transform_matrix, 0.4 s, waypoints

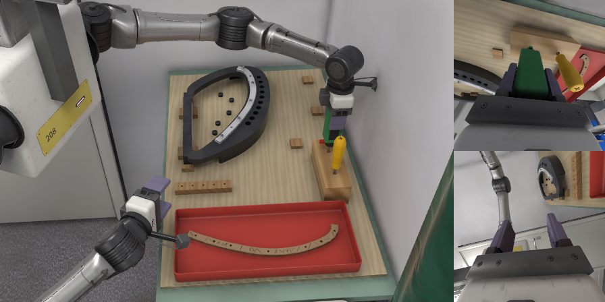R 344 -69 243, 5 99 -14, -1 -14 -99, 60. L 657 352 201, -1 -2 -100, 38 -92 2, 44. Base. Camera 738 -718 1084, -25 68 -69, 95 33 -2
right matrix: 0.999 -0.007 0.050 0.344 -0.050 -0.140 0.989 -0.069 0.000 -0.990 -0.140 0.243; gripper: 0.060
left matrix: 0.925 0.380 -0.009 0.657 0.380 -0.925 -0.022 0.352 -0.017 0.016 -1.000 0.201; gripper: 0.044
base: 0.000 0.000 0.000

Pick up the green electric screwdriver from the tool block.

right matrix: 0.999 -0.006 0.049 0.344 -0.050 -0.139 0.989 -0.069 0.001 -0.990 -0.139 0.243
left matrix: 0.925 0.380 -0.008 0.656 0.379 -0.925 -0.022 0.352 -0.016 0.017 -1.000 0.188; gripper: 0.004
